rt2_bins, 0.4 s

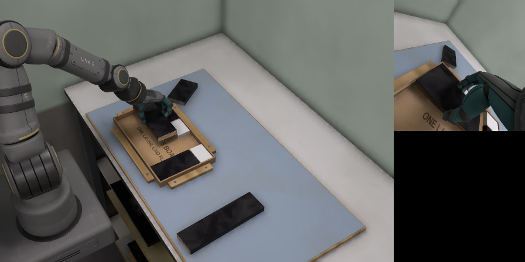R 428 178 61, 0 -1 -100, 100 0 0, 53, tips 13 6 105, 18 72 105, 3 72 105. Base. Camera 4 -764 1007, 37 61 -70, 85 -52 -1

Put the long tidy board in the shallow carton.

0 128 128 122 128 128 128 132 128 128 128 128 128 128 128 128 128 128 128 128
